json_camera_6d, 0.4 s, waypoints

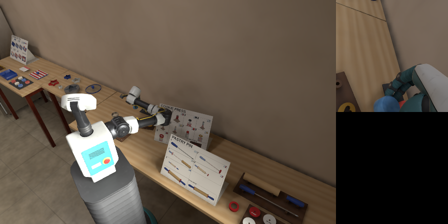R -267 -54 1931, 7 77 63, -28 -60 75, 28, tips 15 24 124, 23 67 125, 6 68 125, -10 42 56, -22 42 51. Base. Camera 1380, -6 -76 -64
{"arm": {"position": [-0.267, -0.054, 1.931], "rotation": [-0.958, 0.230, -0.169, -0.276, -0.596, 0.754], "gripper": 0.028, "thumb": [0.015, 0.024, 0.124], "index": [0.023, 0.067, 0.125], "middle": [0.006, 0.068, 0.125], "ring": [-0.010, 0.042, 0.056], "little": [-0.022, 0.042, 0.051]}, "base": [0.000, 0.000, 0.000]}

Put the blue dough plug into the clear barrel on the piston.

{"arm": {"position": [-0.375, -0.048, 1.813], "rotation": [-0.701, 0.491, -0.517, -0.710, -0.412, 0.572], "gripper": 0.013, "thumb": [0.016, 0.033, 0.123], "index": [0.023, 0.062, 0.124], "middle": [0.006, 0.063, 0.124], "ring": [-0.011, 0.042, 0.056], "little": [-0.021, 0.041, 0.052]}, "base": [0.000, 0.000, 0.000]}
